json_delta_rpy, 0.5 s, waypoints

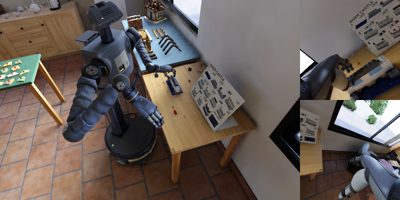R 470 -318 421, 0 0 -100, 100 0 0, 96, tips 15 -12 123, 21 106 124, 4 106 125, -13 107 122, -28 104 102. L 317 361 96, 33 28 -90, -71 -55 -43, 22, tips 14 -29 124, 24 -65 126, 6 -67 126, -10 -42 59, -21 -40 54. Base. Camera 738 -739 1075, -35 58 -73, 90 44 -8

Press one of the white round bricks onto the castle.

{"right": {"position": {"x": -0.1, "y": -0.2, "z": -0.3}}, "left": {"position": {"x": 32.8, "y": 60.1, "z": 46.2}, "rotation": {"roll": -5.5, "pitch": -11.7, "yaw": -6.5}, "grip": 0.57, "thumb": {"thumb_x": 0.0, "thumb_y": 16.9, "thumb_z": 0.0}, "index": {"index_x": 0.0, "index_y": -16.6, "index_z": -0.6}, "middle": {"middle_x": 0.0, "middle_y": -15.9, "middle_z": -0.9}, "ring": {"ring_x": 0.1, "ring_y": 1.2, "ring_z": 6.4}, "little": {"little_x": -0.3, "little_y": 1.0, "little_z": 5.5}}, "base": {"forward": 0.1, "left": 0.0, "turn_left": 0.0}}
